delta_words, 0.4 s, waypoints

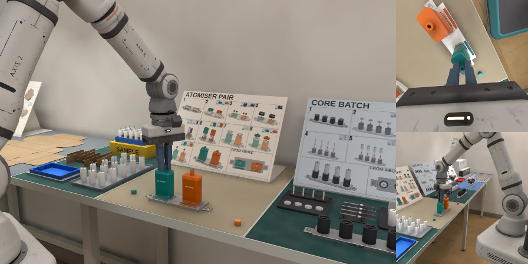R -93 307 949, 0 100 1, -84 1 -54, 11. Base. Camera 1208, 0 21 98, 100 0 0

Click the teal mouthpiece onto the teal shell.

R down 19 tipnear 1 close 3 B500500500
